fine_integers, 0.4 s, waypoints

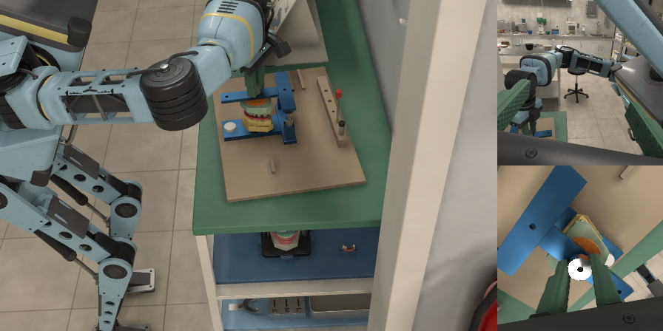R 506 -84 134, 0 -1 -100, -52 -86 1, 24. L 371 193 448, -14 -99 -7, -97 15 -18, 110. Camera 514 -1193 990, -3 71 -70, 100 -3 -6
50592,-8402,13421,30171,-8432,10,2419,37113,19315,44797,10422,-14552,12031,11000

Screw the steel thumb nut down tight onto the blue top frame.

50505,-8303,13019,25542,-18164,-35,19,37148,19328,44842,10419,-14557,12034,11000
